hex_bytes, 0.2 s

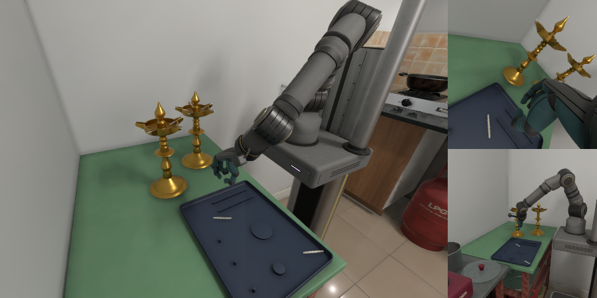R 10 337 438, -7 100 -7, -68 0 73, 5, tips 15 26 90, 15 53 91, 6 36 62. Base. Camera 467, 2 48 88, 100 -4 0

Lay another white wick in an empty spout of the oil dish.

7D87A98CC7DC7AE9CDEDB800800800800800800800800800800800800
